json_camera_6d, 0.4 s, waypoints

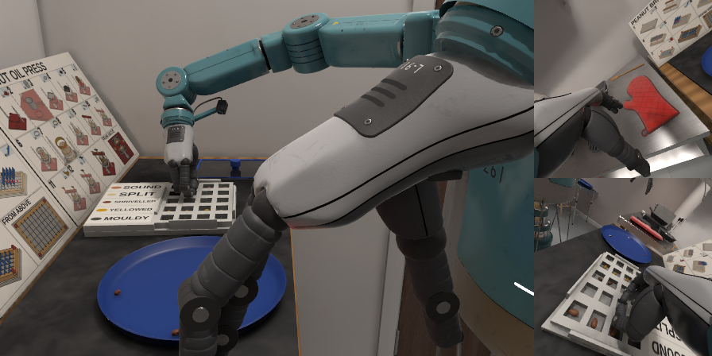R -145 35 933, 16 93 32, -10 33 -94, 0, tips 18 35 106, 19 55 108, 6 44 68. L 32 78 231, 0 94 35, 98 -7 20, 96, tips 15 12 123, 21 -106 124, 4 -106 125. Base. Camera 391, 0 -94 -35
{"right": {"position": [-0.145, 0.035, 0.933], "rotation": [0.982, -0.120, -0.146, -0.099, 0.334, -0.937], "gripper": 0.000, "thumb": [0.018, 0.035, 0.106], "index": [0.019, 0.055, 0.108], "middle": [0.006, 0.044, 0.068]}, "left": {"position": [0.032, 0.078, 0.231], "rotation": [-0.211, -0.345, 0.914, 0.978, -0.072, 0.198], "gripper": 0.096, "thumb": [0.015, 0.012, 0.123], "index": [0.021, -0.106, 0.124], "middle": [0.004, -0.106, 0.125]}, "base": [0.000, 0.000, 0.000]}

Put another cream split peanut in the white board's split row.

{"right": {"position": [-0.145, 0.031, 0.932], "rotation": [0.981, -0.120, -0.150, -0.103, 0.334, -0.937], "gripper": 0.005, "thumb": [0.018, 0.032, 0.106], "index": [0.018, 0.060, 0.108], "middle": [0.006, 0.044, 0.069]}, "left": {"position": [0.031, 0.078, 0.231], "rotation": [-0.211, -0.344, 0.915, 0.978, -0.074, 0.198], "gripper": 0.096, "thumb": [0.015, 0.012, 0.123], "index": [0.021, -0.106, 0.124], "middle": [0.004, -0.106, 0.125]}, "base": [0.000, 0.000, 0.000]}
